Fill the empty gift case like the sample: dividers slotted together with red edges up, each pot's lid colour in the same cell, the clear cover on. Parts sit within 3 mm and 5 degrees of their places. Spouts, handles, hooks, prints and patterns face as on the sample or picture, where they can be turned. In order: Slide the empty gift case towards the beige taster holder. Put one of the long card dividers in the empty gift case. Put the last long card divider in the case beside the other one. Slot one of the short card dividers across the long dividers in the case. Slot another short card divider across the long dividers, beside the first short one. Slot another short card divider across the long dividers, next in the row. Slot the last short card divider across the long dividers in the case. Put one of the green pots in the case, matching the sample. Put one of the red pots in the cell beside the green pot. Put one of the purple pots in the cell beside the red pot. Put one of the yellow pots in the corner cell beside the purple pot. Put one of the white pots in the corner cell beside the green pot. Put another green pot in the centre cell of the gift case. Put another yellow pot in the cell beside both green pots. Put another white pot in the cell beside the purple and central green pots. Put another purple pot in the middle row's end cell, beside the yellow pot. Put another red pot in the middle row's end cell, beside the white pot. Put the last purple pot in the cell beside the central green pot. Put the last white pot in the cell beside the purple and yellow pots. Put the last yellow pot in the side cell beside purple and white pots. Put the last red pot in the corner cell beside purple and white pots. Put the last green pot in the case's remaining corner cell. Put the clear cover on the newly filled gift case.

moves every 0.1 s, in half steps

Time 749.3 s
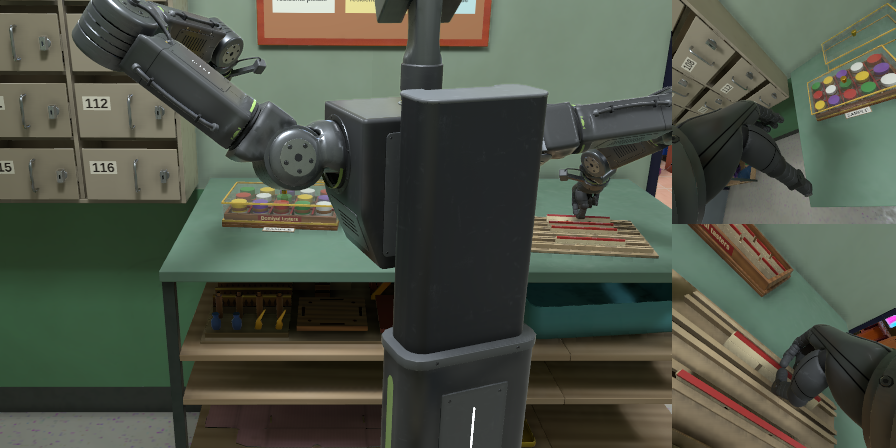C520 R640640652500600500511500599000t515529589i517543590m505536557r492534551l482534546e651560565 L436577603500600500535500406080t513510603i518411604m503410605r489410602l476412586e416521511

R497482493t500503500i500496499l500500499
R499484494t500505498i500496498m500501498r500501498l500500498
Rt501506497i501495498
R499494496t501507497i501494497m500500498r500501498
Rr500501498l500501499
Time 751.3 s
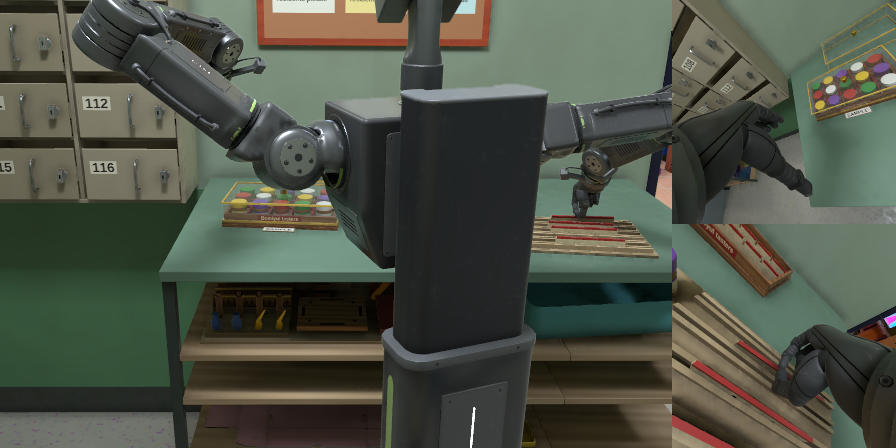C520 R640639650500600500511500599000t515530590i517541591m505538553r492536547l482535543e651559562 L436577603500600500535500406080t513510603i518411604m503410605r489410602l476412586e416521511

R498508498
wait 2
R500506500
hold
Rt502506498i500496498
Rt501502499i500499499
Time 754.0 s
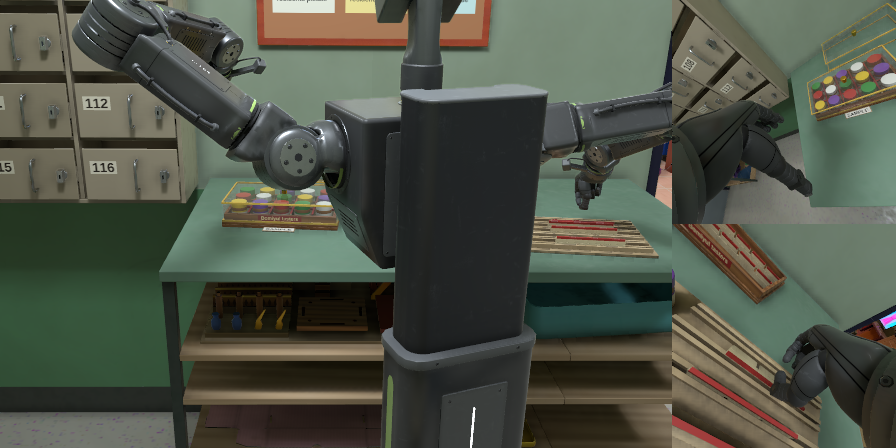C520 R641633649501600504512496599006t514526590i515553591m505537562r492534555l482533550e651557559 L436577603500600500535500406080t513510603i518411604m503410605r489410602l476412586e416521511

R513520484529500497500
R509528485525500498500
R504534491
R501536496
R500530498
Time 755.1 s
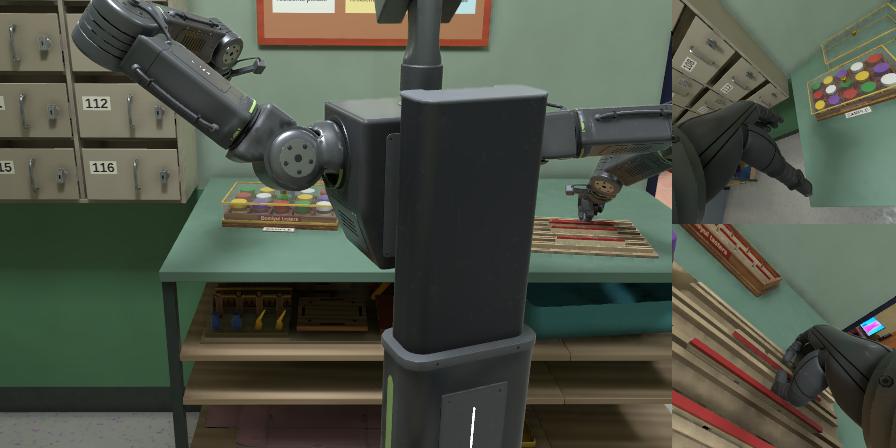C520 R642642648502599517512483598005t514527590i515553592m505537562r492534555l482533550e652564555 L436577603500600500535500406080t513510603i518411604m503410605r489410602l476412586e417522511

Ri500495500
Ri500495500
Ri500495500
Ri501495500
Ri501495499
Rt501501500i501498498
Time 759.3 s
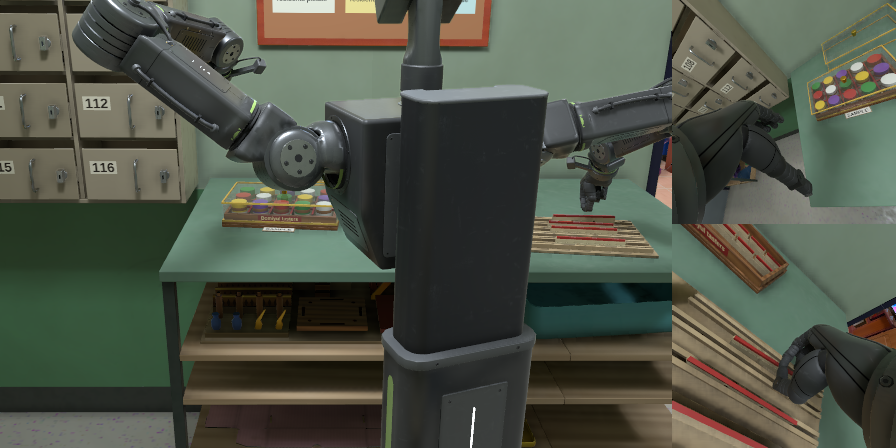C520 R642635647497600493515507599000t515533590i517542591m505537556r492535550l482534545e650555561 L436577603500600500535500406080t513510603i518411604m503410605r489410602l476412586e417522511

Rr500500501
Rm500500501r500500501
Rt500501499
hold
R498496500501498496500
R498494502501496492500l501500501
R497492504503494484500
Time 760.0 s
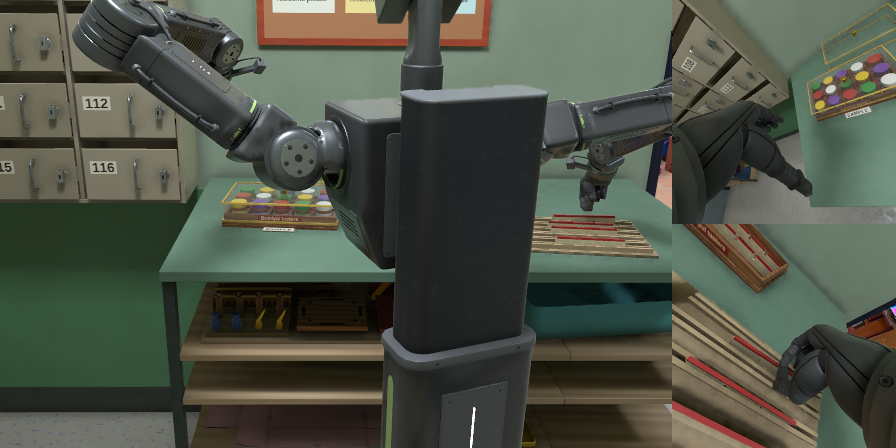C520 R642634647499600493514507599000t514532590i517542591m505537557r492535551l482534546e650555561 L436577603500600500535500406080t513510603i518411604m503410605r489410602l476412586e417522511

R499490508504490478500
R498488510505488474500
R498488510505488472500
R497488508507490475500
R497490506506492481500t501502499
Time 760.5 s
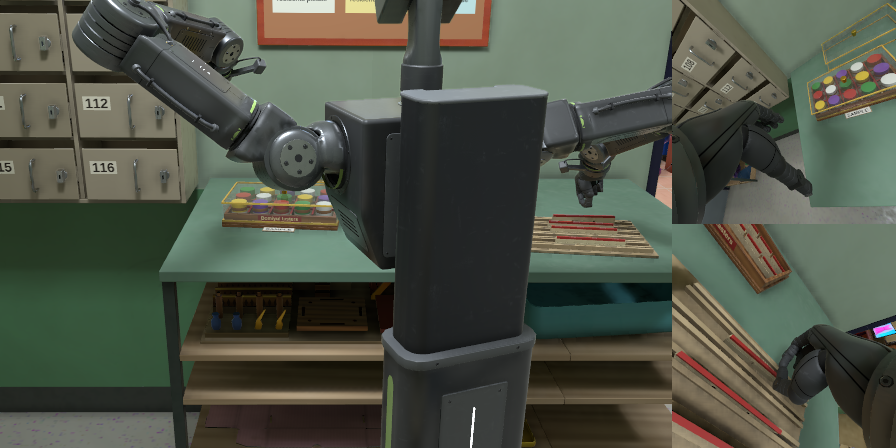C520 R643632650517598497507502600000t514532590i517542591m505537557r492535551l482534546e650555562 L436577603500600500535500406080t513510603i518411604m503410605r489410602l476412586e417522511

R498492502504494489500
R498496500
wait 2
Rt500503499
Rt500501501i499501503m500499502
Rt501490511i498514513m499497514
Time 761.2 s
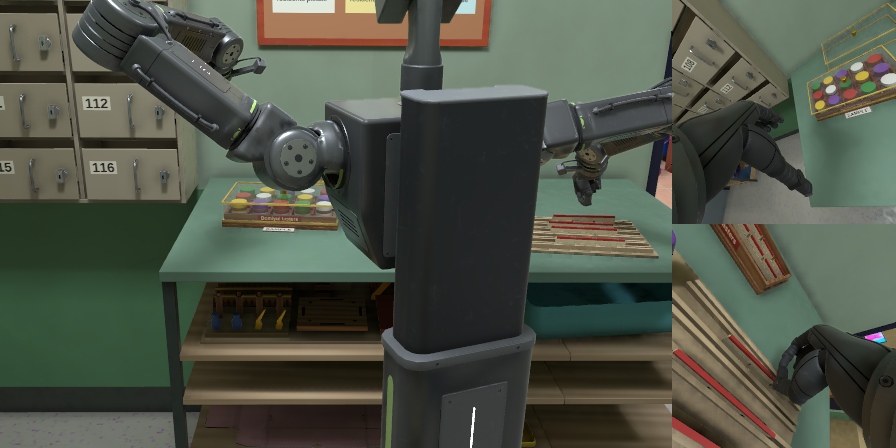C520 R643632650522597499504500600000t514533590i517542591m505537557r492535551l482534546e650555562 L436577603500600500535500406080t513510603i518411604m503410605r489410602l476412586e417522511

Rt499475515i499531516m499514537r500500502l500500501
Rt499462512i502541510m498542545l500499502
Rt499468504i503532501m500553533r500500503l500499502
Rt499479499i504516498m501541513l500499502
Ri503507498m502520501
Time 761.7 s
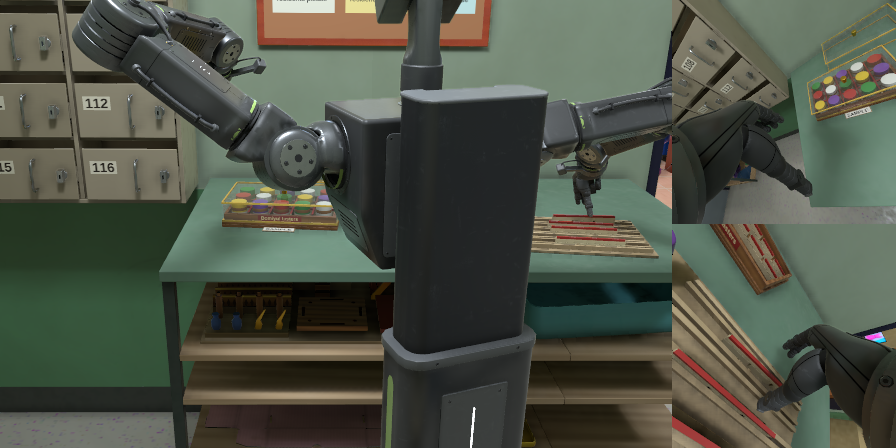C520 R643632650522597499504500600077t514494604i518584606m504582606r492535554l482533548e650555562 L436577603500600500535500406080t513510603i518411604m503410605r489410602l476412586e417522511

Rt499496499m501508500r500500501l500500502
Rm500503500
Rt499505501i500498501m500499500r500499501
Rt500511501i500492501m500492500r500499501
Rt500512501i500488501m500489500
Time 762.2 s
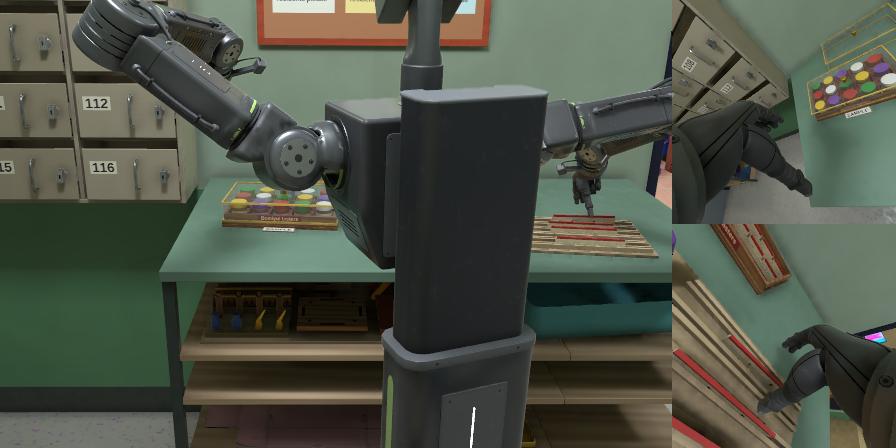C520 R643632650522597499504500600074t513497605i520583606m505585606r492534555l482533550e650555562 L436577603500600500535500406080t513510603i518411604m503410605r489410602l476412586e417522511

Rt500512500i500489500m500489500
Rt500511500i500490500m500489500
Rt500511500i500490500m500488500
Rt500513500i500489500m500488500
Rt500513500i500489500m500488500
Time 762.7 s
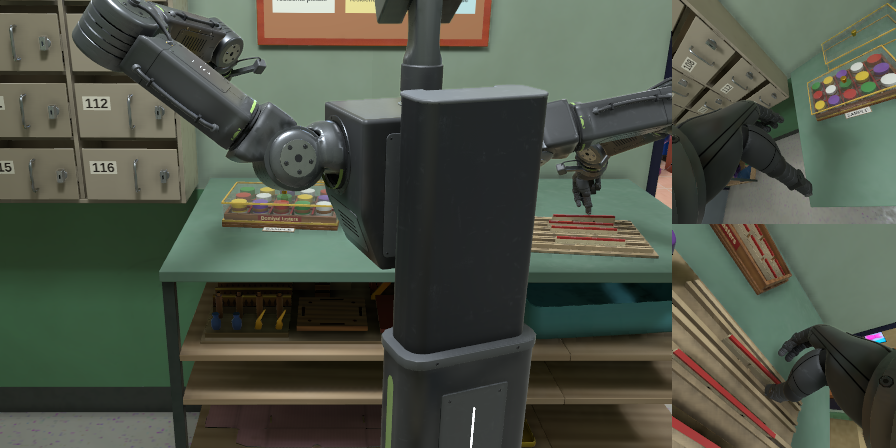C520 R643632650522597499504500600039t513515605i520566606m505567606r492534555l482533550e650555562 L436577603500600500535500406080t513510603i518411604m503410605r489410602l476412586e417522511

Rt500510500i500488500m500487500
Rt500507500i500490500
Rt500504499i500496499m500497499r500500499l500500499
Rt500500499i500497500m500498500r499500500
Rt500501500m500498500r500500501
Rt500503499i500497499m500496499r501500500
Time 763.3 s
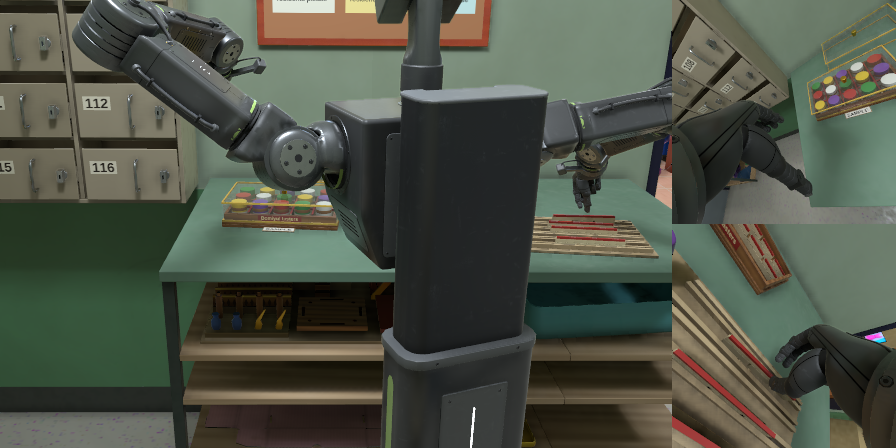C520 R643632650522597499504500600020t513523604i520555606m505556606r491534555l482533550e650555562 L436577603500600500535500406080t513510603i518411604m503410605r489410602l476412586e417522511

Rt500499501i500498500m500498500r501500500l501500501
Rt500499500i500499500m500499500
Rt500503500i500498500m500498500r499500499l501500500
Rt500503500i500499500m500499500r499500500
Rt500504499i500498499m500498499
Rt499500500i501500500m501500500
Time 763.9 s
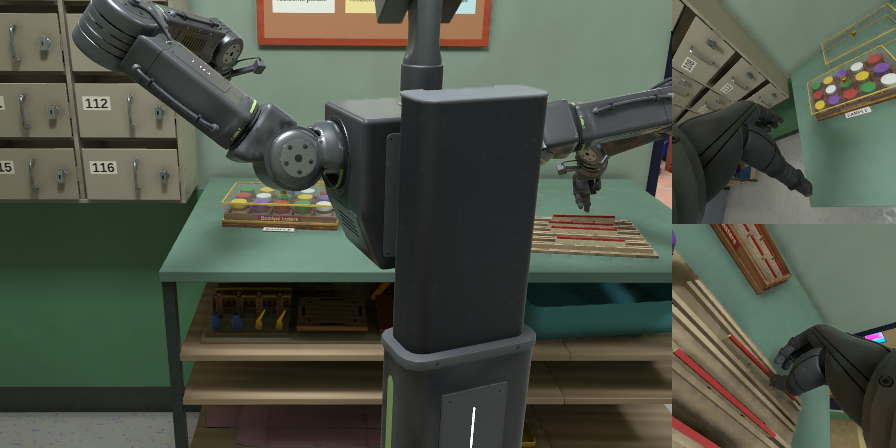C520 R643632650522597499504500600013t513526604i520552605m506552605r491534555l482533550e650555562 L436577603500600500535500406080t513510603i518411604m503410605r489410602l476412586e417522511

Ri500501500m501500500
Rt500499501i500501501m500500501
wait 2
R500506498498500500500
R500516498
R500528498
R500534498
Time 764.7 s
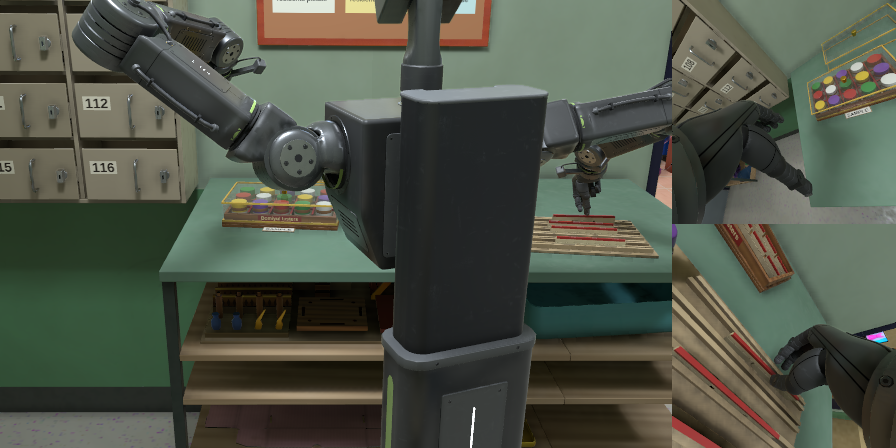C520 R643634650522597498504501600014t513526605i520553606m505552606r491534555l482533550e650556563 L436577603500600500535500406080t513510603i518411604m503410605r489410602l476412586e417522511

R501528496
R500518498
R498508498
hold
hold
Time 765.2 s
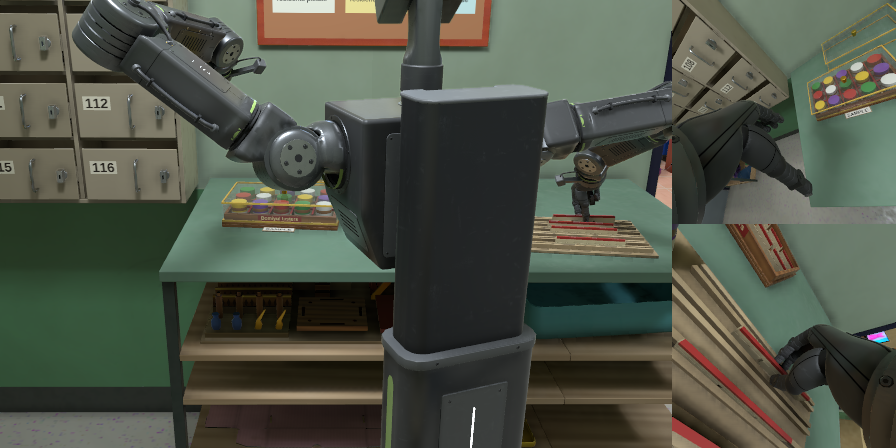C520 R643638650522597499504501600014t513526605i520553606m505552606r491534555l482533550e650558565 L436577603500600500535500406080t513510603i518411604m503410605r489410602l476412586e417522511

Rt500504500i500496500m500496500
Rt500506500i500494500m500494500
Rt500506499i500493499m500494499
Rt500506499i500498499m500494499
Rt500505500m500494500
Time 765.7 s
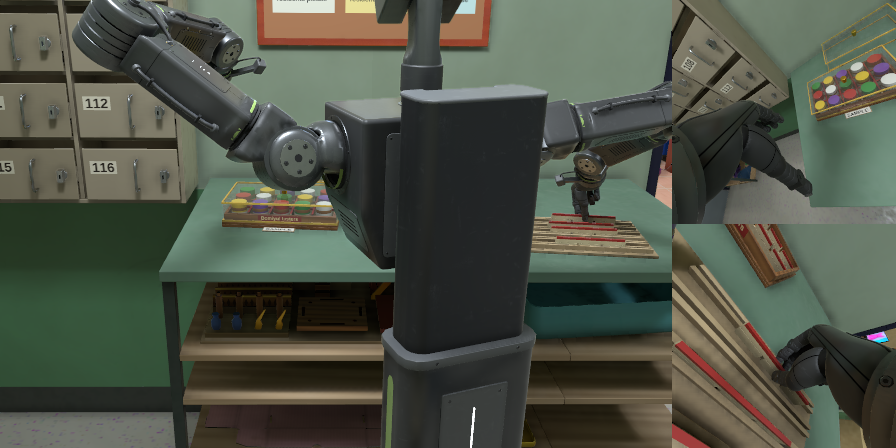C520 R643638650522597499504500600003t513532604i520550606m505546605r491534555l482533550e650558565 L436577603500600500535500406080t513510603i518411604m503410605r489410602l476412586e417522511

Rt500503500m500497500
Rt500503499i499495499m500499499
Rt501508496i499492498m499497497r500500498l500500498
Rt501511495i499490497m499495496
Rr500500497
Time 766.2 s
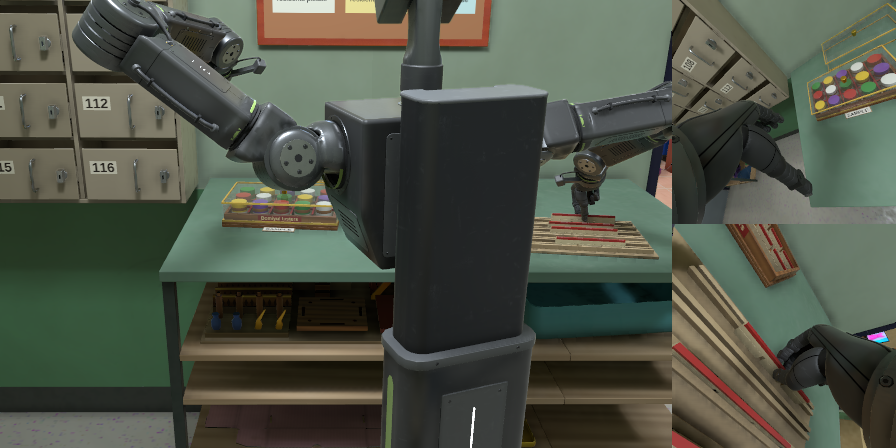C520 R643638650522597499504501600000t513534604i520547605m505546605r491534553l482533548e650558565 L436577603500600500535500406080t513510603i518411604m503410605r489410602l476412586e417522511

Rm500493496l501500498
R499496496i499494498r500500498
R499488496t501509497r500500498l501500498
R498474498r500500498l500500498
R500452498
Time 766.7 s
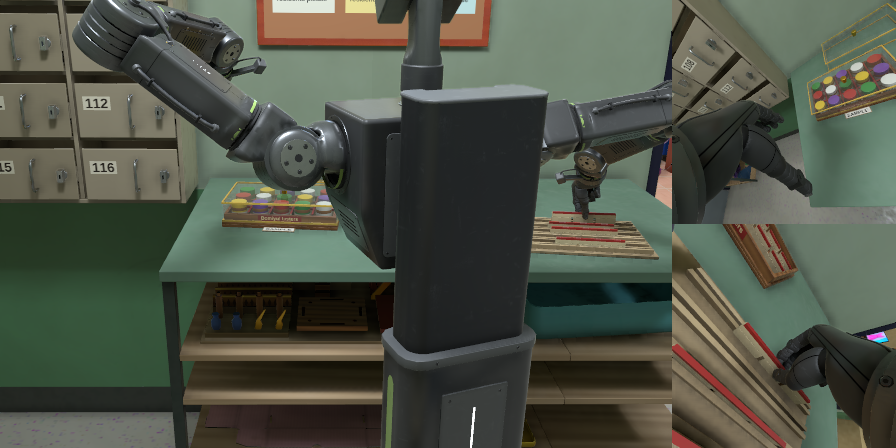C520 R643636650522597498504501600000t513534604i520546605m506545605r492533550l482533546e650557564 L436577603500600500535500406080t513510603i518411604m503410605r489410602l476412586e417522511

R498434498t500506498i499497499m499495498r500500498l500500498
R500426498r500501498l500501498
R498430498
R500448498
R498468498
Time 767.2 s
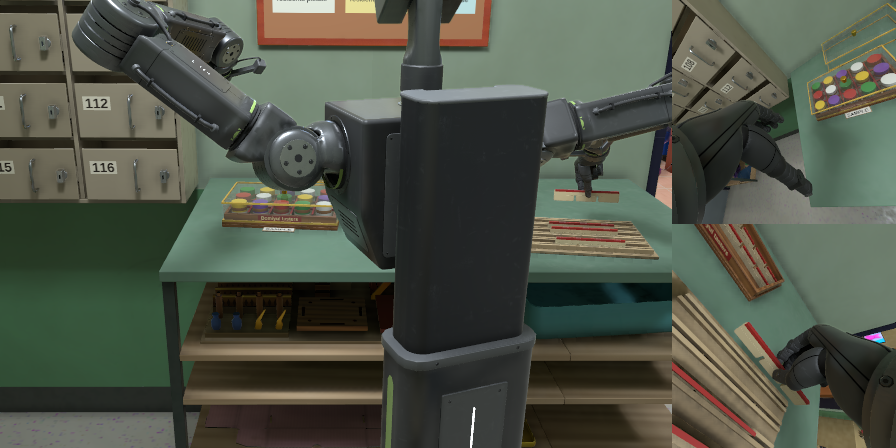C520 R643623650522597499504501600000t513533604i520547605m505545605r492534548l482534544e650552560 L436577603500600500535500406080t513510603i518411604m503410605r489410602l476412586e417522511

R500484498
Rr500501499l500501500
hold
hold
hold
B497496505
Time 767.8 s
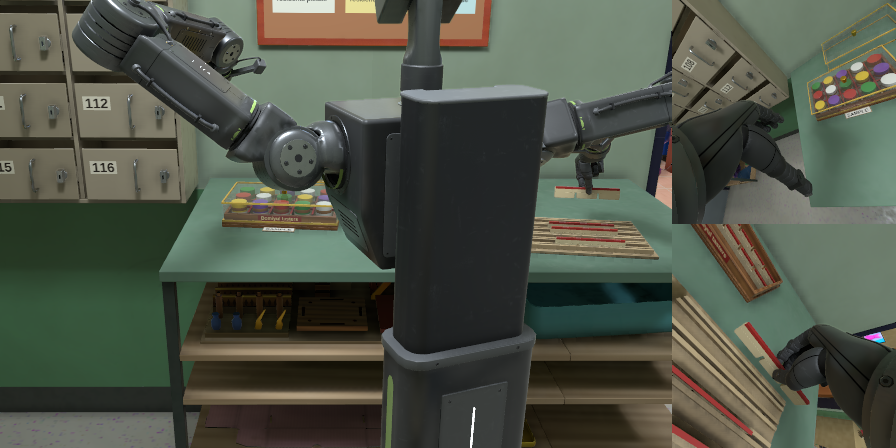C520 R643621650522597498504501600000t513533604i520547605m505545605r492535548l482535543e650552559 L436577603500600500535500406080t513510603i518411604m503410605r489410602l476412586e417522511

B491489514
B485481524
B479473533
B473466542
R504502499500500500500 B469459550
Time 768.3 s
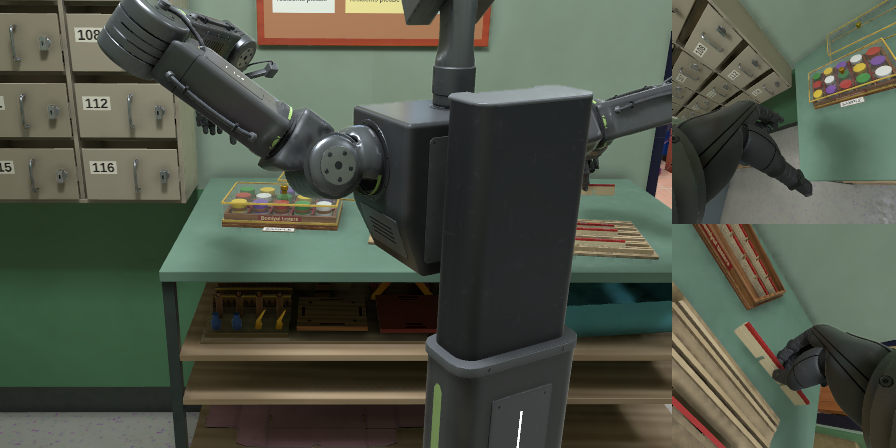C520 R643621657523597501493500600000t513533604i520547605m505545605r492535548l482535543e659552566 L443577586500600500546500411080t513510603i518411604m503410605r489410602l476412586e431522495

B466454557
B463450562
B460447566
B459444568
B459443569
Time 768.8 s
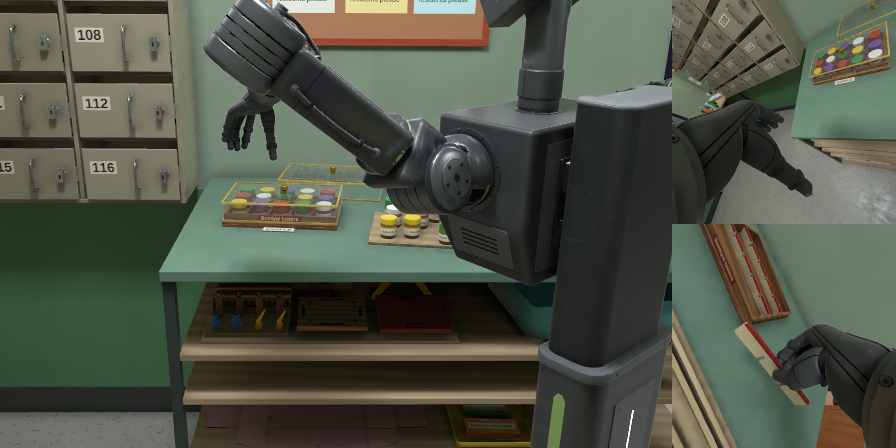C520 R640621672522597507469500595000t513533604i520547605m505545605r492535548l482535543e677552587 L463577556500600500566500425080t513510603i518411604m503410605r489410602l476412586e472522466

B459444568
B461447566
B463450562
B466454557
B469459550
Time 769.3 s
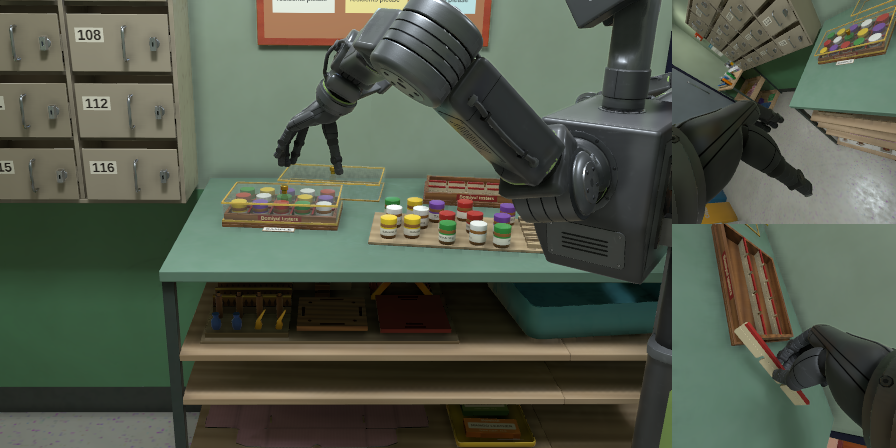C520 R635622686520597511448501586000t513533604i520547605m505545605r492535548l482535543e689552612 L489576532500600500581500442080t513510603i518411604m503410605r489410602l476412586e519522446

B474466543
B479473534
B485480525
B490488515
R496498497
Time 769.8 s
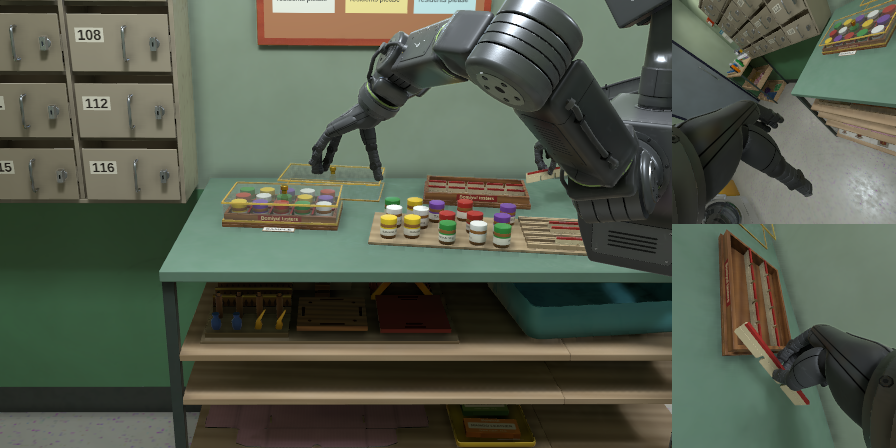C520 R631622692518597513440501580000t513533604i520547605m505545605r492535548l482535543e693552626 L501576524500600500587500450080t513510603i518411604m503410605r489410602l476412586e543522440

hold
hold
hold
hold
hold
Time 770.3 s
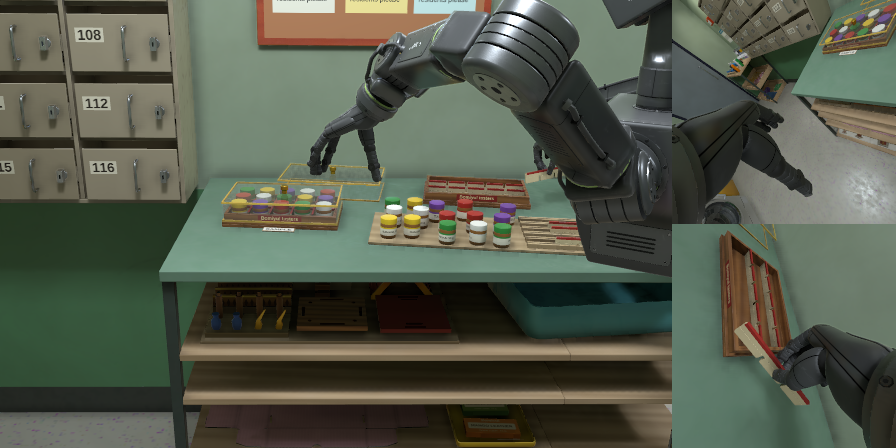C520 R631622691519597513440501580000t513533604i520547605m505545605r492535548l482535543e693552625 L500577524500600500586500450080t513510603i518411604m503410605r489410602l476412586e543522440

hold
hold
R489498502500496500500
R476498508502490500500
R450498517502480502500
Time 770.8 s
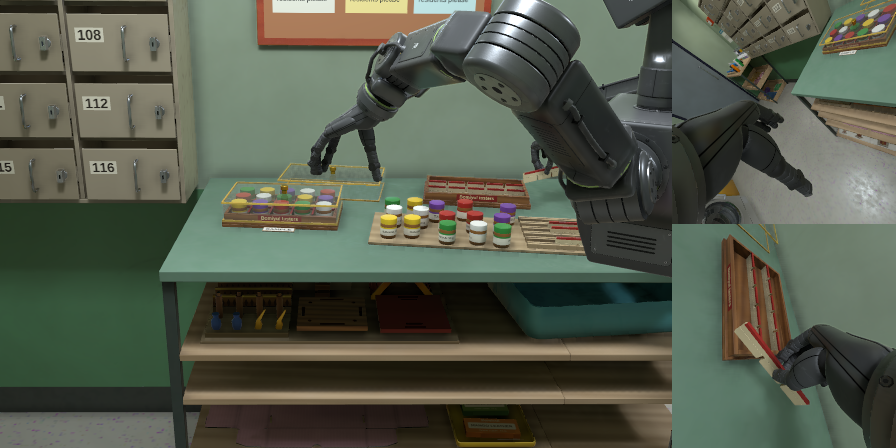C520 R628621692518597514437500578000t513533604i520547605m505545605r492535548l482535543e693553626 L500577524500600500586500450080t513510603i518411604m503410605r489410602l476412586e543522440

R426498525502470502500
R398498536504460503500
R380498543504454503500
R371498548503450505500t500508497m499494497r500501499l500500499
R367498549503448505500t500510497i499496499m499493497
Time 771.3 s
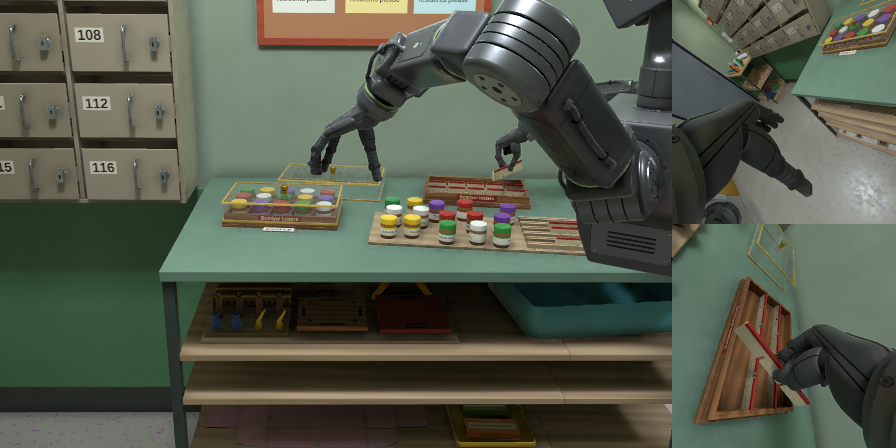C520 R605622701511598519416498555000t513533604i520547605m505545605r492536547l482535543e681563637 L500577524500600500586500450080t513510603i518411604m503410605r489410602l476412586e544522440

R367498549505448507500t500510496m500493496
R367498549505448507500
R376504545505452507500
R387512541503456507500m499494497
R411528531503466505500
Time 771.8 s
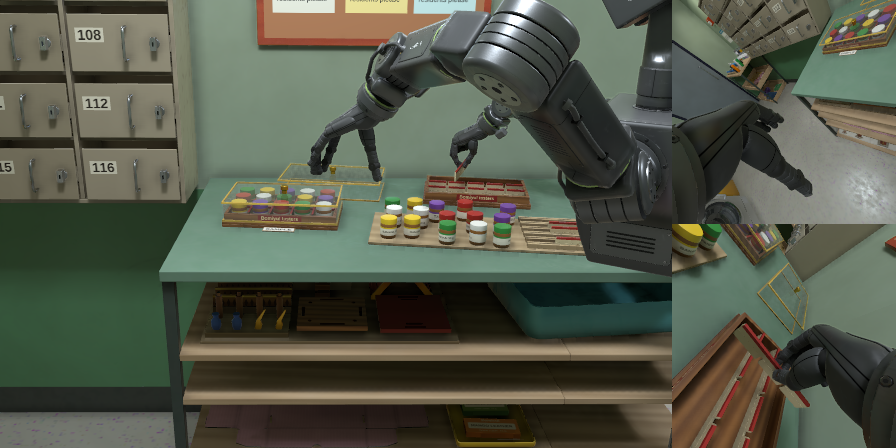C520 R577623712499597522403494522000t513533604i520546606m506544604r492536547l482535543e657579647 L500577524500600500586500450080t513510603i518411604m503410605r489410602l476412586e544522440

R437540521504474503500
R466536510
R485524503502494500500
Rt500509497m499495497
Rt500507498i500498499m500496498
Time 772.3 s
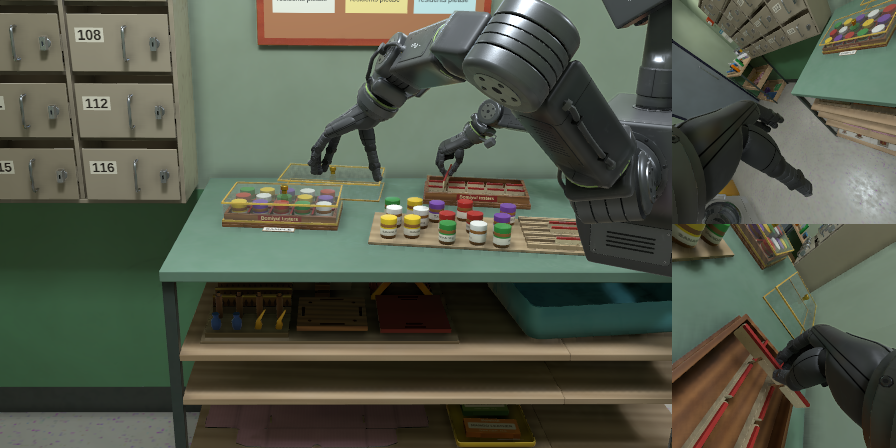C520 R571630714496597523401493513000t512533604i520546606m505544604r492536547l482535543e645585647 L501577524500600500586500450080t513510603i518411604m503410605r489410602l476412586e544522440

R502500498
Rm500496498
hold
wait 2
R502496498
Re500492500
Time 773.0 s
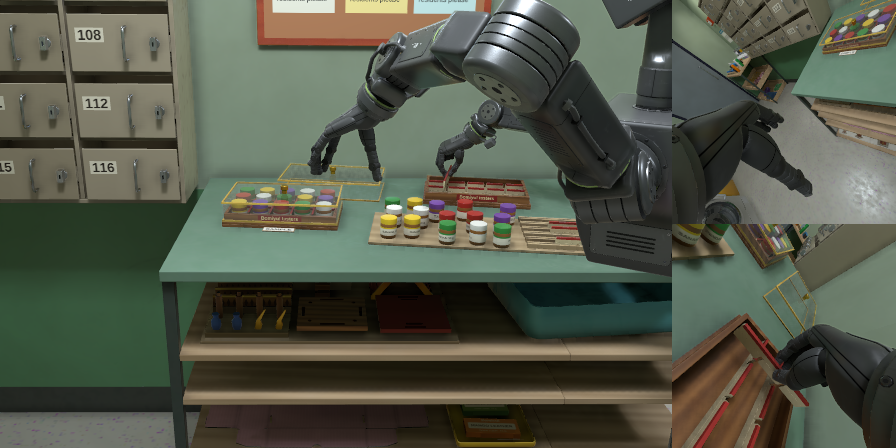C520 R571630714496597523401493513000t512533604i520547605m505545605r492536547l482535543e645585647 L500577524500600500586500450080t513510603i518411604m503410605r489410602l476412586e544522440

hold
hold
hold
hold
R500502498496490499500
R500506500494480499500
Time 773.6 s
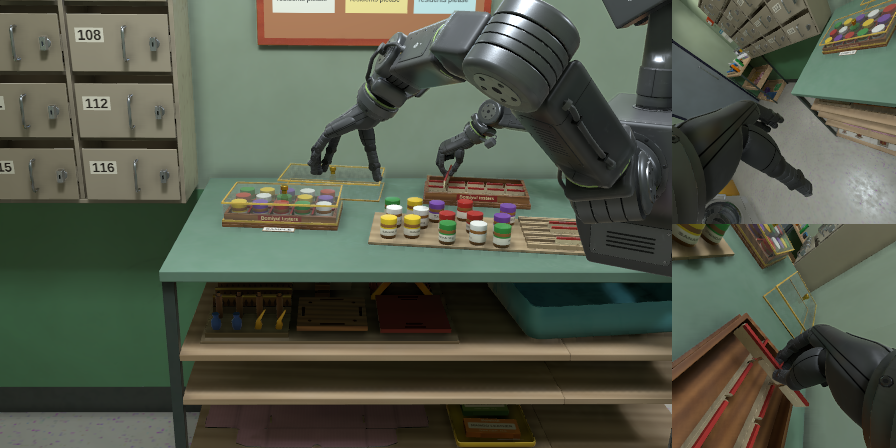C520 R571630714496597523401493512000t512533604i520547605m505545605r492536547l482535543e644584648 L501577524500600500586500450080t513510603i518411604m503410605r489410602l476412586e544522440

R498512500494480499500
R498514498
R501514496t501507497i499497499
R503510496
R503508496
